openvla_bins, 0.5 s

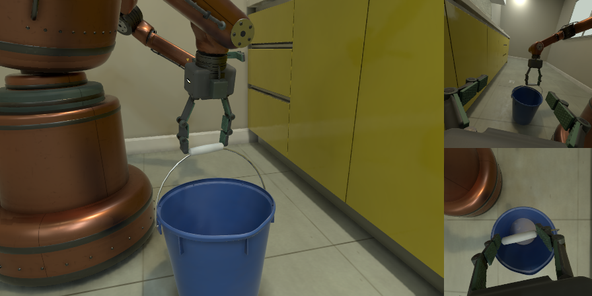R -40 -15 712, -10 85 52, 88 -17 44, 90. L 1 -295 1028, 24 41 -88, -97 20 -17, 138. Camera 612, -3 -95 -32

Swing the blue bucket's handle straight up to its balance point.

138 131 110 129 128 128 159 128 128 128 128 128 128 255
